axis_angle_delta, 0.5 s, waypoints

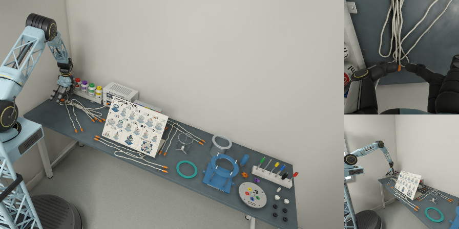R 750 202 886, -8 1 -100, -99 11 8, 15, tips 0 -20 158, 30 125 157, 0 18 160, -30 124 157. Base. Camera -469 -833 2015, 77 12 -62, 28 -94 17

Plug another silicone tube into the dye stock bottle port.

position: 0.7 0.8 -7.3; rotation: 0.84 -0.55 -0.01 0.7; gripper: 2.8; thumb: 0.0 -0.7 0.0; index: 0.0 0.0 0.0; middle: 0.0 0.7 0.0; ring: 0.0 0.0 0.0
base: 0.0 0.0 0.0
